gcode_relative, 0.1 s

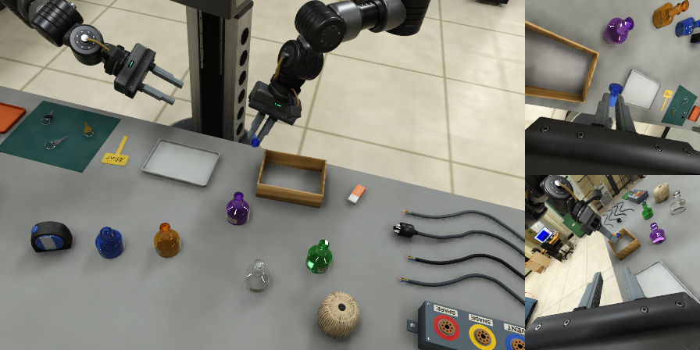R 479 218 990, -22 89 -39, 92 6 -38, 36. L 454 424 930, 31 -27 -91, 35 -86 38, 12. Camera 1121 701 1613, -62 -23 -75, -43 90 8

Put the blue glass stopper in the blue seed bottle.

T2 G91 G1 X0.1 Y-8.8 Z0.8 A0.3 B-1.9 C-3.8 S0.0
